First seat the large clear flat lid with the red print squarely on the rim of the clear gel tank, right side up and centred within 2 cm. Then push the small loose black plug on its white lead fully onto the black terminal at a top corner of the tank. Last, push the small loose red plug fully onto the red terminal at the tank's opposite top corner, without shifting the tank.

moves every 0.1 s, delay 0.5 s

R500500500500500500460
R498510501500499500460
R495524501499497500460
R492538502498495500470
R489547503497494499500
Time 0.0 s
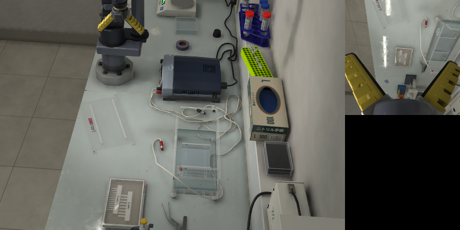C545 R469715561500600501600500495088e459659607

R488551503497493499500
R489552503497493500500
R489553504497493500500
R488554504497493500500
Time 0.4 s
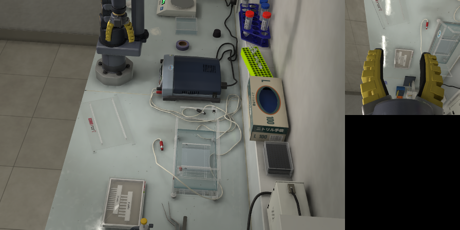C545 R468723561500600500600500498044e459660607

R488553503497493499500
R488553504497492500500
R489553504497492500500
R489554503497493500500
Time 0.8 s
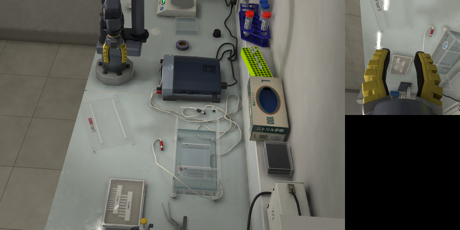C545 R462749563501600495600499510037e454669603

R489553504497494500500
R488554504497493500500
R490552504498494500500
R494548505498496500500
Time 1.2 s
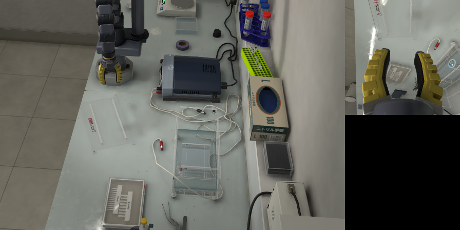C545 R457773564503600491598499521037e450681593

R497541505
R498535506
R499523504
R500509502
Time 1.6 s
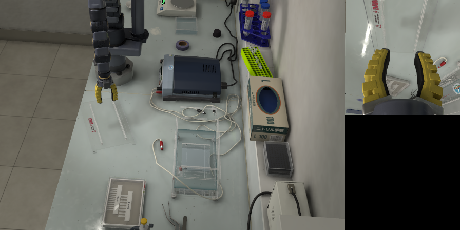C545 R453793565505599488595499530037e448694583

hold
R500500500500499500500
hold
hold
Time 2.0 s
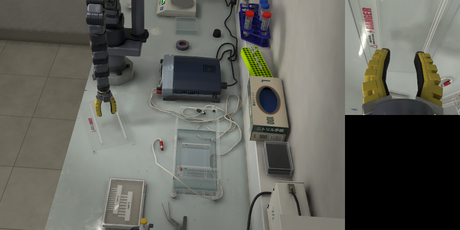C545 R451811568505599487595500532037e448713572

R501507502
R501518503
R500522503
R500519503
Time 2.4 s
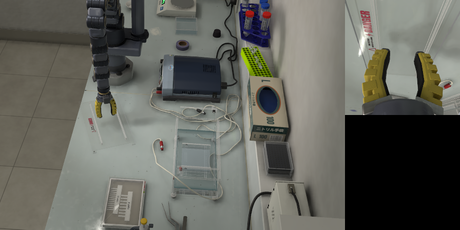C545 R451812568505599487594500533037e448713572

R500513503500501500500
hold
hold
R500500499
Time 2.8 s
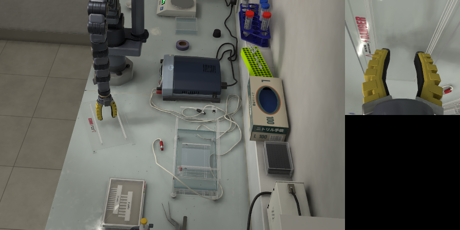C545 R452817568505599487594500533037e449717570

hold
hold
R500500500500500500521
hold
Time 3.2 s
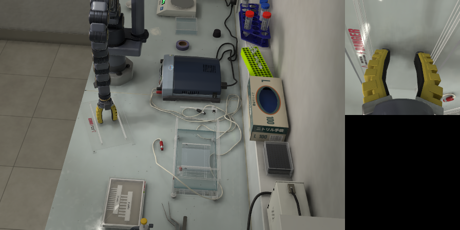C545 R452821569505599487595500532037e450723567

hold
hold
hold
hold
hold
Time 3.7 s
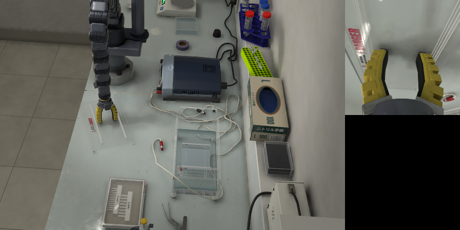C545 R451821569505599487595500532050e450723567

hold
R500498499
R500492498
R500485496
R500482495
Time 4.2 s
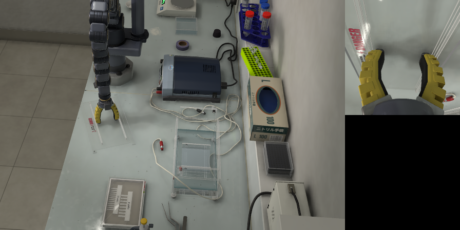C545 R452821569505599487595500532052e450723567

R500484496
R500491498
hold
R500499500
hold
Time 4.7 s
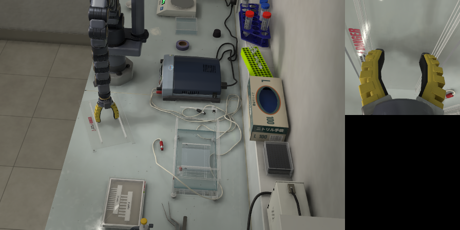C545 R452818568505599487595500532052e450720569

R500496499
R503483498
R507469495500502500500
R515460490500504500500
R523455484500505500500
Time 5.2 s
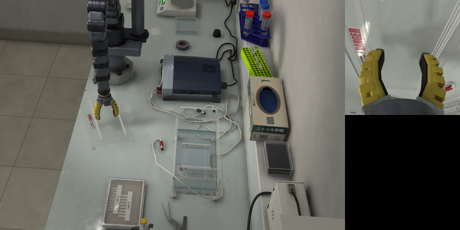C545 R452814567505599487595499532052e449715570

R526453482500506500500
R526454482500506500500
R527455481500506500500
R529458479499506500500
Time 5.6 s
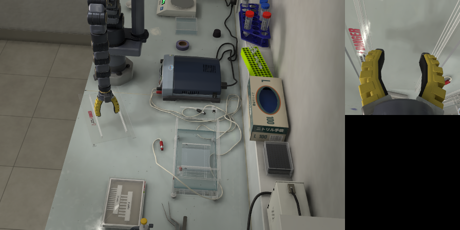C545 R454805566505599487595500530052e451704576

R534464477499506500500
R538472474500506500500
R542482471500506500500
R545490469500506500500
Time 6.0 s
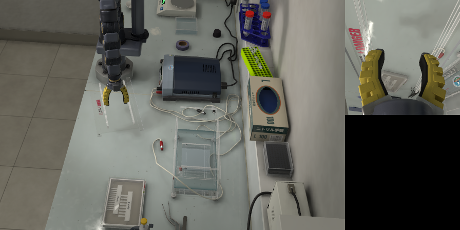C545 R464787559503599487597500523052e458692583

R546496469500506499500
R545499469499505499500
R546502469499505500500
R546503469499505500500
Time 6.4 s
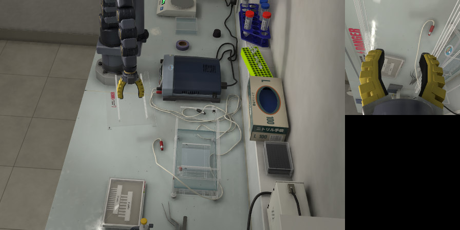C545 R479771549502599487599500513052e470684586

R544503470500504500500
R541504472500503499500
R536504475499502499500
R530503479499502500500e519526482
